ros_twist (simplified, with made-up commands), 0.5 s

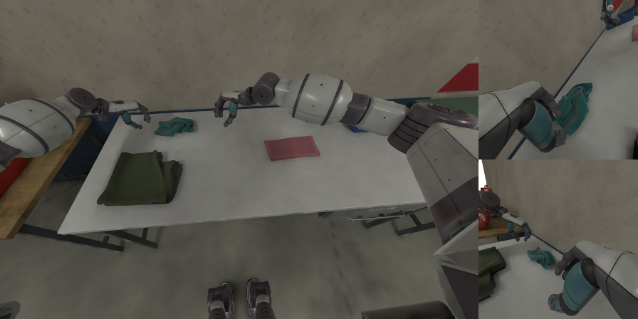R 738 12 1001, -10 43 -90, 87 47 13, 45, tips 21 25 153, 30 90 155, 6 90 154. L 837 429 923, 12 -10 -99, -78 61 -15, 29, tips 22 -36 152, 30 -84 154, 6 -86 154. Base. Head -6 54. Camera 156 -7 1486, 58 -6 -81, -10 -100 0

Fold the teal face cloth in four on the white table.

right_twist: {linear: {x: 0.000, y: 0.000, z: 0.000}, angular: {x: 0.00, y: 0.00, z: 0.00}}
right_gripper: {position: 0.045}
right_thumb: {thumb_x: 0.000, thumb_y: 0.000, thumb_z: 0.000}
right_index: {index_x: 0.000, index_y: 0.000, index_z: 0.000}
right_middle: {middle_x: 0.000, middle_y: 0.000, middle_z: 0.000}
left_twist: {linear: {x: 0.026, y: 0.023, z: -0.073}, angular: {x: -0.02, y: -0.03, z: -0.41}}
left_gripper: {position: 0.035}
left_thumb: {thumb_x: 0.000, thumb_y: 0.011, thumb_z: 0.002}
left_index: {index_x: 0.000, index_y: -0.003, index_z: 0.001}
left_middle: {middle_x: 0.000, middle_y: -0.002, middle_z: 0.001}
cmd_vel: {linear: {x: 0.000, y: 0.000}, angular: {z: 0.000}}
head: {pan: 0.00, tilt: 0.00}
